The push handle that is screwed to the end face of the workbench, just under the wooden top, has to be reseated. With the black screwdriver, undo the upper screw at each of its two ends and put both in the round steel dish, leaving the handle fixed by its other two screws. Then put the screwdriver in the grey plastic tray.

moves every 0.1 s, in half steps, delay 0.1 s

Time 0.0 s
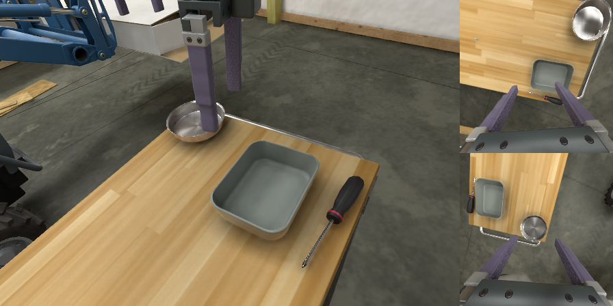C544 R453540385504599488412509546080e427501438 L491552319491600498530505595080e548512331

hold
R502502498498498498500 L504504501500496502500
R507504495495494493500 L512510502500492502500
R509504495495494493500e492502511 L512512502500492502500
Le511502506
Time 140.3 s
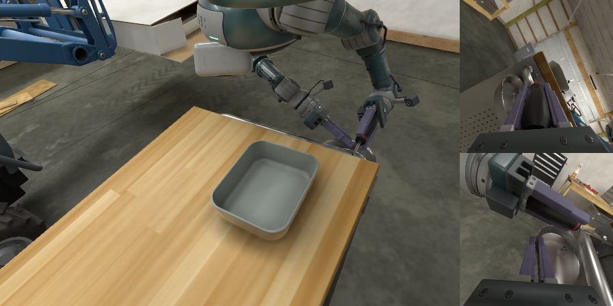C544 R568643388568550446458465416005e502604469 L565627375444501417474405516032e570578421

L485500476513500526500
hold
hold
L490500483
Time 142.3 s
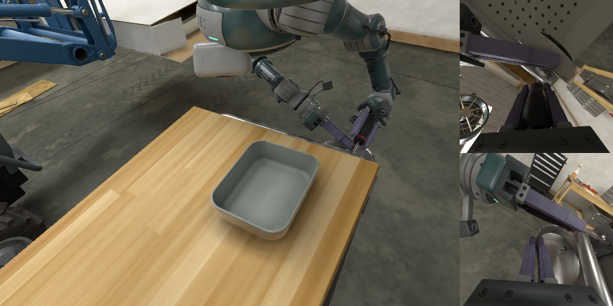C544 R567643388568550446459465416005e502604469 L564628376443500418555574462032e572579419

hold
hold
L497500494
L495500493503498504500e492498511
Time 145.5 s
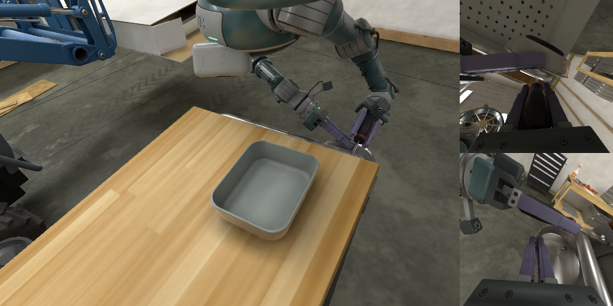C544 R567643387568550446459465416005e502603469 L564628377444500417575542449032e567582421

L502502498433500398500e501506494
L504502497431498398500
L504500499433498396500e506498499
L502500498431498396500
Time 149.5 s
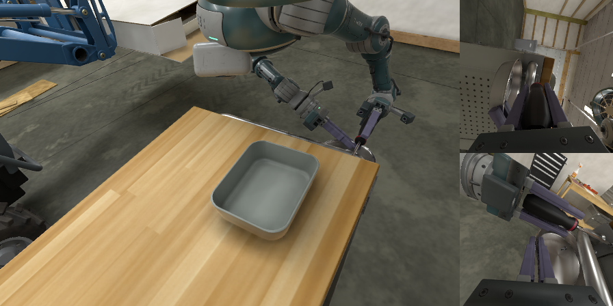C544 R567643387568550446459465416005e502603469 L565628375444500417530407480032e573579417

L493502495569502604500e504498499
L493502495569502606500e500500502
L493500495569502604500e499498504
L493500495569502604500e497498508
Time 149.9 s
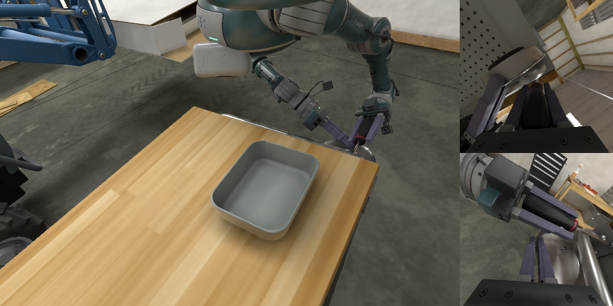C544 R567643388568550446459465416005e502604469 L564628375444500417577464448032e574579416

L493498495569502604500e495496509
L493498495569502604500e494500511
L493498495569500606500e494498511
L495498495569500606500e492498511
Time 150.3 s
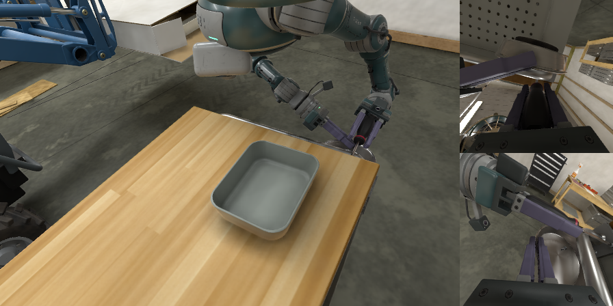C544 R567643388568550446459465416005e502603469 L564628376444500417574544450032e573579418

L495498493569502606500e492500511
L497496494569502604500e497498510
L497496494569502604500e495498509
L497496494569500604500e495498509
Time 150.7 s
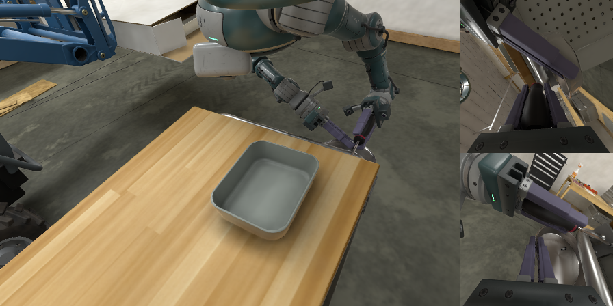C544 R567643388568550446459465416005e502604469 L564627376444500417523596485032e571579420

L497498494569500604500e497500508
L497498492569500604500e499500504
L499500492567500604500
L497500492555500586500e500502500
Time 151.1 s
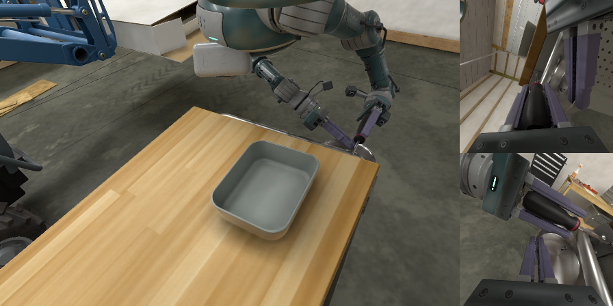C544 R567643388568550446459465416005e502604469 L564627376444500417457585530032e571578421

L497500492532500549500
hold
hold
hold
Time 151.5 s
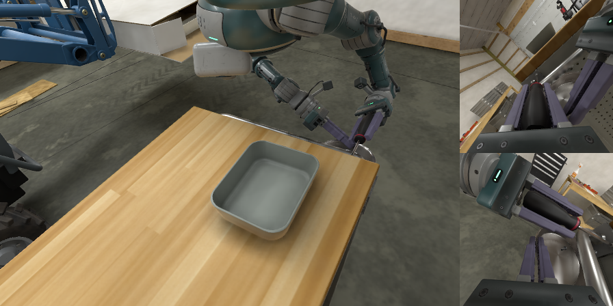C544 R567643388568550446459465416005e502604469 L564627376444500417435562544032e571578421

L500502500
L503502504495500493500
L505502507475500460500
L503500506451500425500
L499500504436500403500
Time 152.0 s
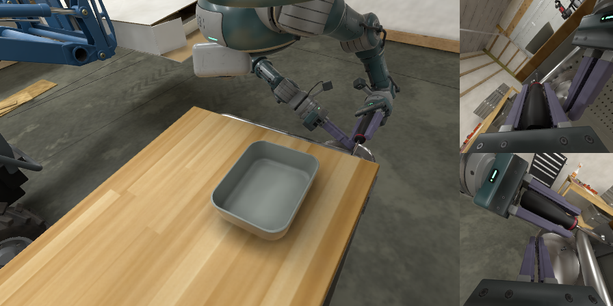C544 R567643387568550446459465416005e502604469 L565627376444500417440570540032e570579421

L498502502433500398500
L498504502433500396500
L498504500433500396500
L500504500433500398500e498506498
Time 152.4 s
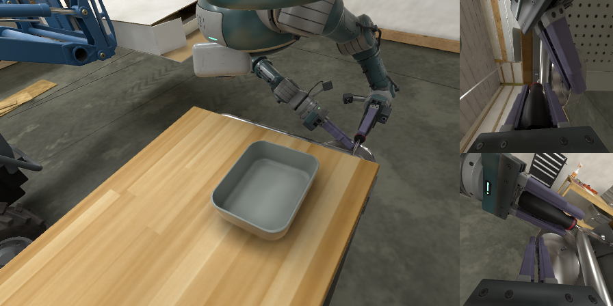C544 R567643387568550446459465416005e502604469 L564627377444500417500600500032e568581422

L502504500433500398500
L502504498431500396500e503504492
L500502498431498396500
L502502498431498396500
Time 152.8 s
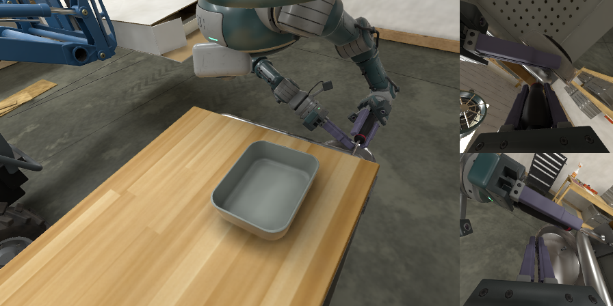C544 R567643387568550446459465416005e502604469 L564628377443500418561568458032e567582421

L502502498433498396500e500506500
L504502499433500398500
L504500499433500398500
L502500498433500396500e504502499
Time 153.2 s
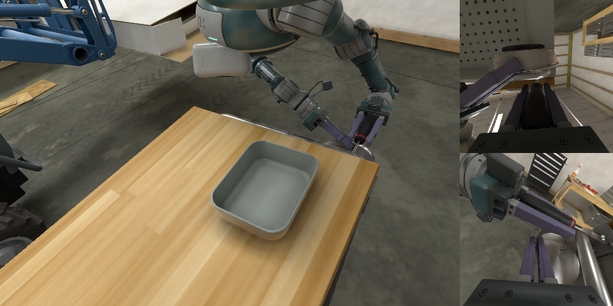C544 R567643387568550446459465416005e502604469 L565628376444500417582491444032e567583421

L502500498433498396500
L504498499433498396500
L504498497431500398500e498502498
L502498498431500396500e504498499
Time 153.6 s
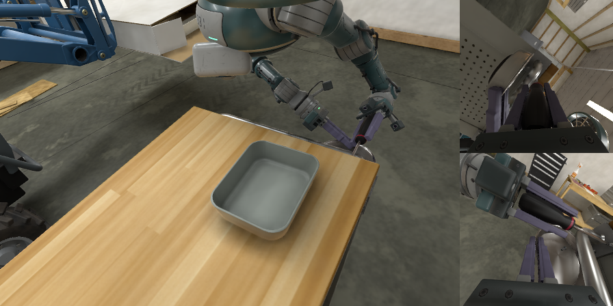C544 R567643387568550446459465416005e502604469 L565628376444500417550420466032e567583421

L502496498433500398500
L502496500433498398500e502494502
L500496500431500398500
L500496500431500396500e504494503
